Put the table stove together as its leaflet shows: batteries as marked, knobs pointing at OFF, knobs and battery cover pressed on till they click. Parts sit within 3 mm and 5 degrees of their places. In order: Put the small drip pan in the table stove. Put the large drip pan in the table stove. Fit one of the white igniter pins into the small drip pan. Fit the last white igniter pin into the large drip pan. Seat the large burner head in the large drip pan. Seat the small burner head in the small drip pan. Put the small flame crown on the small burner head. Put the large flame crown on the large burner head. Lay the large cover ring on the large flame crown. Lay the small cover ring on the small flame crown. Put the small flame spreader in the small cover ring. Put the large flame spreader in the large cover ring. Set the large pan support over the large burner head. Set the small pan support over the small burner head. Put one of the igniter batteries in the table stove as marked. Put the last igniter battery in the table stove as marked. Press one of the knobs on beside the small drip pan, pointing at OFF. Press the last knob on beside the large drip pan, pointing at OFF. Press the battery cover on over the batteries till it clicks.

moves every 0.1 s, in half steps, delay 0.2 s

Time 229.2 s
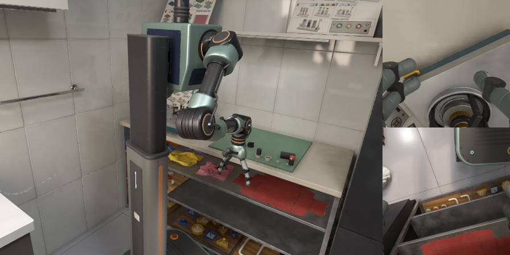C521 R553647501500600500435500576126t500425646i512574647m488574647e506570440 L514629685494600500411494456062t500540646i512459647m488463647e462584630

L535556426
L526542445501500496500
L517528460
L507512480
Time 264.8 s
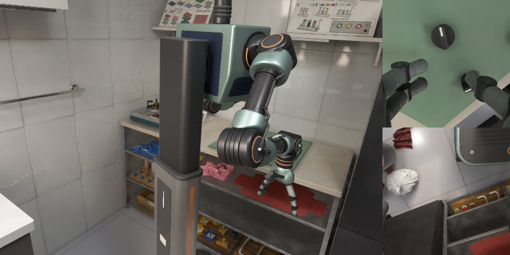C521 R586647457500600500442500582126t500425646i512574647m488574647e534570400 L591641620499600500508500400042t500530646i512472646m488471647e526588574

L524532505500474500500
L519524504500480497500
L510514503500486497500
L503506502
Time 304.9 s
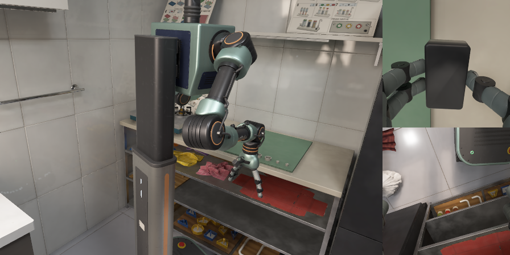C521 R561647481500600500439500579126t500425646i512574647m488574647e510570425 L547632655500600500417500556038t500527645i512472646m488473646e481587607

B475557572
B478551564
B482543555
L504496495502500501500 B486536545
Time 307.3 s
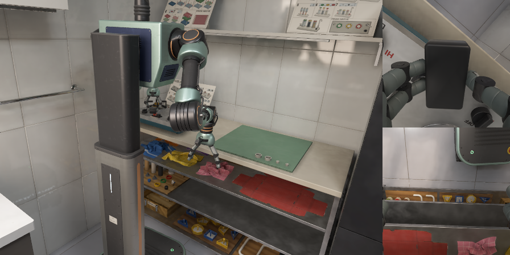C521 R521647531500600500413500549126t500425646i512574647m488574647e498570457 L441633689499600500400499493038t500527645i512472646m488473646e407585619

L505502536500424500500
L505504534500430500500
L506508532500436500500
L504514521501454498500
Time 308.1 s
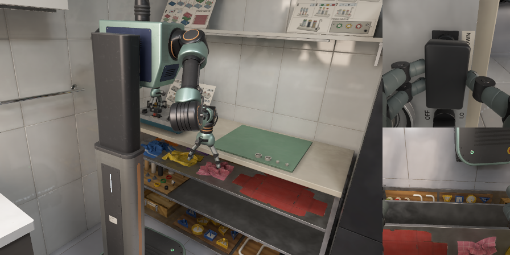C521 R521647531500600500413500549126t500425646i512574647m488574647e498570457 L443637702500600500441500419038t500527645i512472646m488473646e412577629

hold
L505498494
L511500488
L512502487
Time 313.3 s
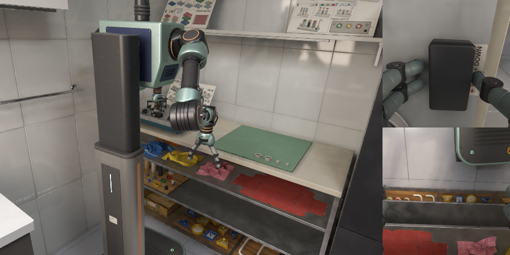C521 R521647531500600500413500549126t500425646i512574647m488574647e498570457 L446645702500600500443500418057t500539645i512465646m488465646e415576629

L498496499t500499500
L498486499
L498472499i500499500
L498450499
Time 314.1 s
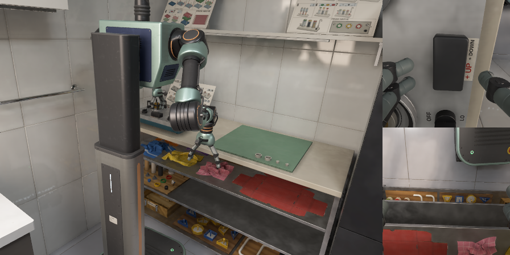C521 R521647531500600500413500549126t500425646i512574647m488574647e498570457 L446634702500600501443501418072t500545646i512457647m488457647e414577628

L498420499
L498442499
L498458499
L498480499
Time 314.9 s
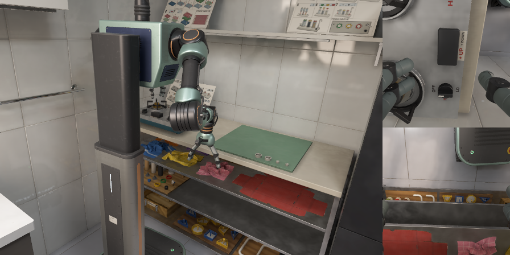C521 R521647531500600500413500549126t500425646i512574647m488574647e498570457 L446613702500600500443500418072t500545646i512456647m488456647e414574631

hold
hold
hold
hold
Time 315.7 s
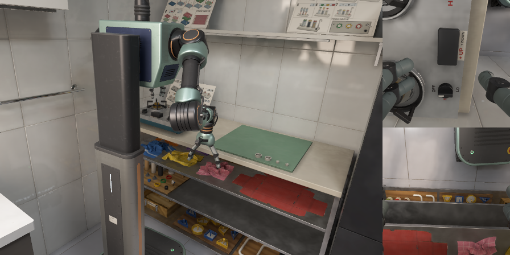C521 R521647531500600500413500549126t500425646i512574647m488574647e498570457 L446613702500600500443500418072t500545646i512456647m488456647e414574631

done
